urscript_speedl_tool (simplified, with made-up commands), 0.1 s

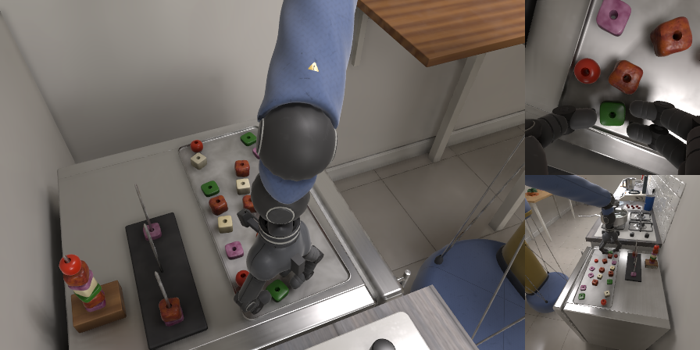R 19 683 346, 0 100 0, 75 0 66, 37, tips 0 -30 158, 15 30 159, -15 29 160. Camera 1548, -1 74 67, 100 1 0

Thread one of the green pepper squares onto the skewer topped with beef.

speedl(in_tool([0.004, -0.004, 0.010, 0.00, 0.00, 0.00]), a=5)
rq_move(197)
set_thumb([0.000, 0.016, -0.001])
set_index([0.000, -0.021, -0.005])
set_middle([0.000, -0.021, -0.005])
